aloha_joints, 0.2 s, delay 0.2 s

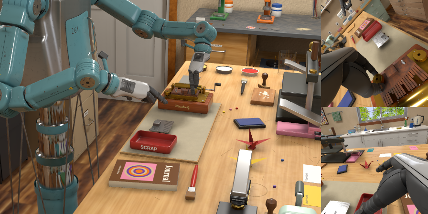R joints -2 33 11 120 64 -61 32, 438 -250 182, 15 74 -65, 99 -16 5, 72, tips 15 -12 123, 16 106 124, 6 44 75. L joints 52 24 -43 68 79 -80 -65, 513 139 92, 0 0 -100, -1 100 0, 11, tips 15 -29 124, 15 -64 125, 6 -45 63. Torso joints 425. Base. Camera 843 -1717 755, -22 90 -36, 97 25 2
[0.905, 0.415, -0.748, 1.182, 1.376, -1.404, -1.137, 0.11, 0.015, -0.029, 0.124, 0.015, -0.064, 0.125, 0.006, -0.045, 0.063, -0.039, 0.570, 0.196, 2.095, 1.117, -1.057, 0.563, 0.75, 0.015, -0.012, 0.123, 0.016, 0.106, 0.124, 0.006, 0.044, 0.075, 0.425, 0.000, 0.000, 0.000]

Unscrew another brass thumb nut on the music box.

[0.905, 0.415, -0.748, 1.183, 1.376, -1.404, -1.136, 0.17, 0.007, -0.026, 0.124, 0.023, -0.068, 0.126, 0.006, -0.044, 0.067, -0.040, 0.570, 0.196, 2.095, 1.116, -1.057, 0.563, 0.75, 0.015, -0.012, 0.123, 0.016, 0.106, 0.124, 0.006, 0.043, 0.075, 0.425, 0.000, 0.000, 0.000]
